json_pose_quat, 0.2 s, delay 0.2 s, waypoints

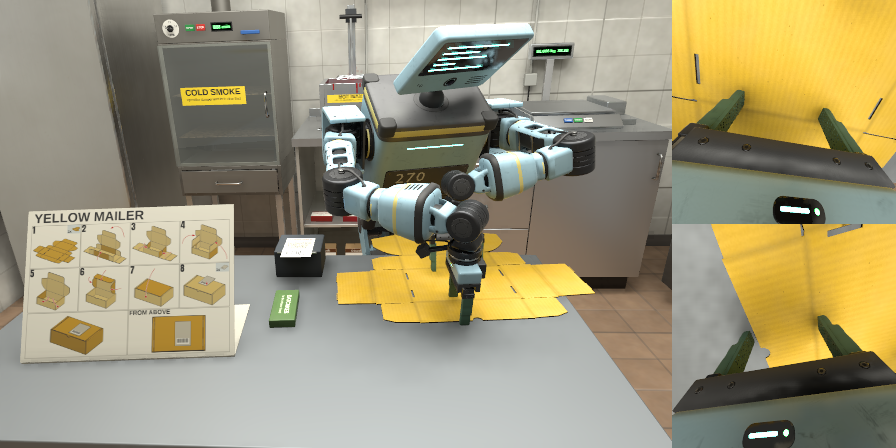R 608 -108 17, -10 2 -100, -98 18 10, 90. L 426 -34 16, 14 -3 -99, -17 -98 0, 104. Base. Camera 1451 -528 583, -91 16 -37, 19 98 -4
{"right": {"position": [0.608, -0.108, 0.017], "rotation": [0.031, 0.641, -0.766, -0.037], "gripper": 0.090}, "left": {"position": [0.426, -0.034, 0.016], "rotation": [0.007, 0.994, -0.087, 0.073], "gripper": 0.104}, "base": [0.000, 0.000, 0.000]}

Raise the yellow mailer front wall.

{"right": {"position": [0.588, -0.105, 0.015], "rotation": [0.034, 0.641, -0.766, -0.041]}, "left": {"position": [0.424, -0.035, 0.005], "rotation": [0.013, 0.994, -0.087, 0.069]}, "base": [-0.001, 0.000, 0.000]}
